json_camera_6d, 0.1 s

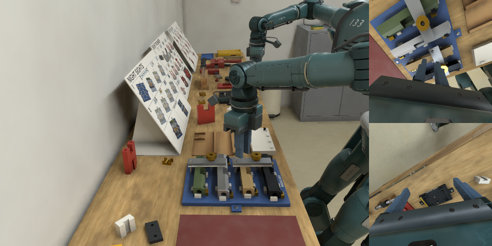R 317 -217 1397, 6 91 41, -35 40 -84, 110. L 155 74 848, 5 91 41, 68 -33 66, 21. Base. Camera 510, -6 -91 -41
{"right": {"position": [0.317, -0.217, 1.397], "rotation": [0.933, 0.097, -0.346, -0.354, 0.402, -0.844], "gripper": 0.110}, "left": {"position": [0.155, 0.074, 0.848], "rotation": [-0.731, -0.243, 0.637, 0.680, -0.329, 0.655], "gripper": 0.021}, "base": [0.000, 0.000, 0.000]}

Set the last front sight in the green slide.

{"right": {"position": [0.317, -0.217, 1.397], "rotation": [0.933, 0.097, -0.346, -0.354, 0.402, -0.844], "gripper": 0.110}, "left": {"position": [0.180, 0.053, 0.894], "rotation": [-0.349, -0.365, 0.863, 0.935, -0.190, 0.298], "gripper": 0.021}, "base": [0.000, 0.000, 0.000]}
